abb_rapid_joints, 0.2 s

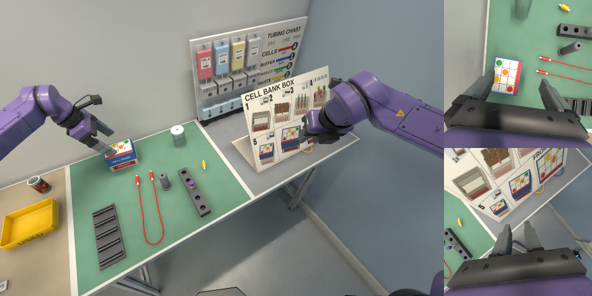R joints 118 76 78 125 52 102 25, 485 -299 233, 42 -5 -91, -13 -99 0, 28. L joints 92 53 87 68 84 92 -86, 628 324 139, 13 -37 -92, -95 -32 -1, 94. Torso joints 759. Base. Camera 128 -9 623, 66 -8 -75, -11 -99 0
T_ROB_R: MoveAbsJ [117.6,75.6,78.2,124.8,51.7,101.9,24.5], vmax, fine, tool0;
T_ROB_R: g_MoveTo 28.1;
T_ROB_L: MoveAbsJ [92.3,52.6,87.4,67.5,83.9,91.7,-86.0], vmax, fine, tool0;
T_ROB_L: g_MoveTo 94.0;
Set_torso [759.0];
Set_base [0.0,0.0,0.0];

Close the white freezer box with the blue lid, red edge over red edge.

T_ROB_R: MoveAbsJ [117.6,75.5,78.2,124.7,51.7,101.8,24.5], vmax, fine, tool0;
T_ROB_L: MoveAbsJ [95.5,56.3,87.3,73.8,83.0,94.6,-83.7], vmax, fine, tool0;
